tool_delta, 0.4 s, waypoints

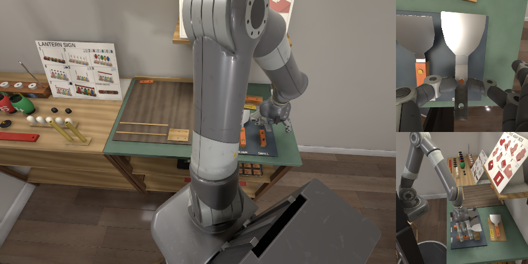R 312 655 495, 8 98 17, 99 -7 -8, 14, tips 0 -20 158, 30 94 176, 0 17 161, -30 95 176. Base. Head -40 56. Camera 771, 0 83 56, 100 0 0

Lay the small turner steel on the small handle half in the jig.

R489503548499500500486t500515491i500501500m500478486r500500500 B500500500
